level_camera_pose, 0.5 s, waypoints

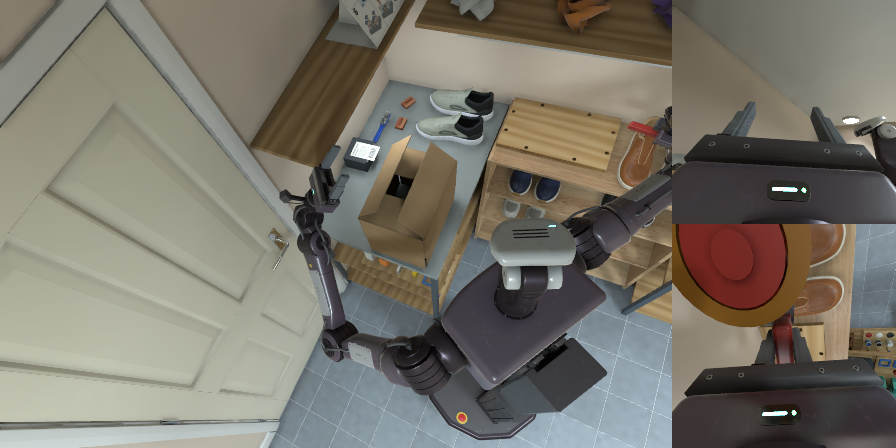R 787 1308 831, 17 93 34, -54 38 -75, 22. L -177 787 534, 59 -79 19, 23 -7 -97, 80. Base. Camera 2394, -21 88 43, 97 23 0
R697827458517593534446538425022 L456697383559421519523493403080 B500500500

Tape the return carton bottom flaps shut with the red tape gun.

R698827457518592534446538425000 L458696383559422519523494403080 B499499499
